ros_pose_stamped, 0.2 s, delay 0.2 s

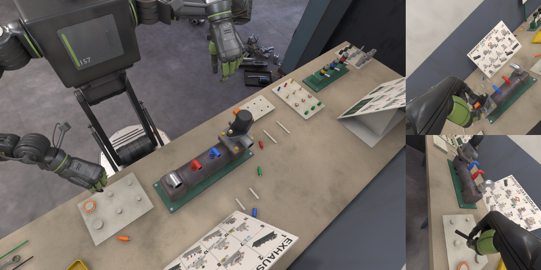R 401 -196 104, 13 -3 -99, 68 73 7, 0, tips 15 37 125, 17 55 126, 7 43 68, -10 41 61, -22 40 55. L 430 235 385, 0 0 -100, -99 17 0, 15, tips 15 -26 124, 15 -67 125, 7 -44 74, -10 -40 66, -21 -39 60. Base. Camera 772 -100 821, -40 35 -85, 58 81 6
right_pose: {position: {x: 0.4007, y: -0.1958, z: 0.1035}, orientation: {x: 0.370, y: 0.926, z: 0.009, w: 0.068}}
right_gripper: {position: 0.0000}
right_thumb: {thumb_x: 0.0147, thumb_y: 0.0374, thumb_z: 0.1251}
right_index: {index_x: 0.0167, index_y: 0.0552, index_z: 0.1262}
right_middle: {middle_x: 0.0067, middle_y: 0.0434, middle_z: 0.0678}
right_ring: {ring_x: -0.0104, ring_y: 0.0413, ring_z: 0.0605}
right_little: {little_x: -0.0215, little_y: 0.0402, little_z: 0.0548}
left_pose: {position: {x: 0.4300, y: 0.2352, z: 0.3848}, orientation: {x: 0.646, y: -0.763, z: -0.001, w: 0.000}}
left_gripper: {position: 0.0146}
left_thumb: {thumb_x: 0.0150, thumb_y: -0.0260, thumb_z: 0.1241}
left_index: {index_x: 0.0149, index_y: -0.0672, index_z: 0.1252}
left_middle: {middle_x: 0.0067, middle_y: -0.0438, middle_z: 0.0743}
left_ring: {ring_x: -0.0098, ring_y: -0.0399, ring_z: 0.0655}
left_little: {little_x: -0.0210, little_y: -0.0393, little_z: 0.0598}
base: {forward: 0.0000, left: 0.0000, turn_left: 0.000}

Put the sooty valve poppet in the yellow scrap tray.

right_pose: {position: {x: 0.4243, y: -0.2193, z: 0.1061}, orientation: {x: 0.370, y: 0.926, z: 0.009, w: 0.068}}
right_gripper: {position: 0.0001}
right_thumb: {thumb_x: 0.0157, thumb_y: 0.0431, thumb_z: 0.1236}
right_index: {index_x: 0.0174, index_y: 0.0496, index_z: 0.1245}
right_middle: {middle_x: 0.0067, middle_y: 0.0434, middle_z: 0.0679}
right_ring: {ring_x: -0.0105, ring_y: 0.0414, ring_z: 0.0606}
right_little: {little_x: -0.0212, little_y: 0.0402, little_z: 0.0549}
left_pose: {position: {x: 0.4299, y: 0.2363, z: 0.3846}, orientation: {x: 0.646, y: -0.763, z: -0.001, w: 0.001}}
left_gripper: {position: 0.0140}
left_thumb: {thumb_x: 0.0152, thumb_y: -0.0259, thumb_z: 0.1241}
left_index: {index_x: 0.0148, index_y: -0.0673, index_z: 0.1251}
left_middle: {middle_x: 0.0066, middle_y: -0.0438, middle_z: 0.0744}
left_ring: {ring_x: -0.0098, ring_y: -0.0399, ring_z: 0.0652}
left_little: {little_x: -0.0216, little_y: -0.0394, little_z: 0.0591}
base: {forward: 0.0000, left: 0.0001, turn_left: 0.000}
